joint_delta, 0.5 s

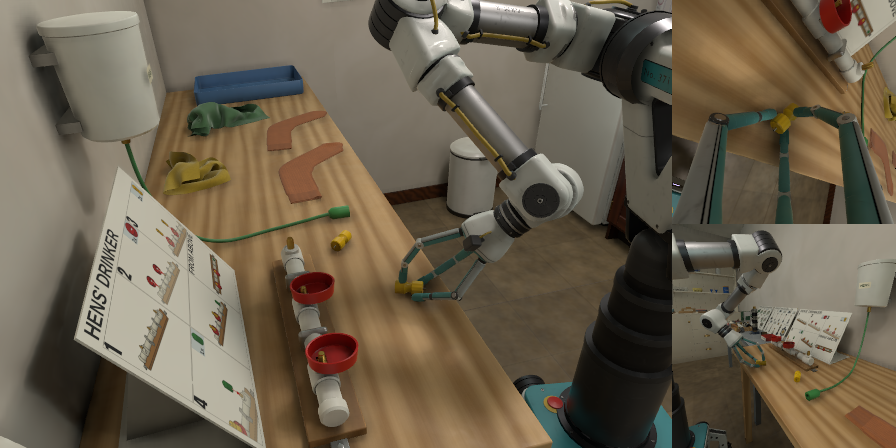R joints 112 -2 -125 129 -123 92 34, 428 -33 18, 67 -19 -72, 11 -93 34, 29, tips 0 -20 199, 20 11 200, -18 11 200. Torso joints 272. Base. Camera 573 650 587, -1 -85 -53, -100 5 -6

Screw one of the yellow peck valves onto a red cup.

R525513522512525499485479t500508497i486492495m511493496 B500500500
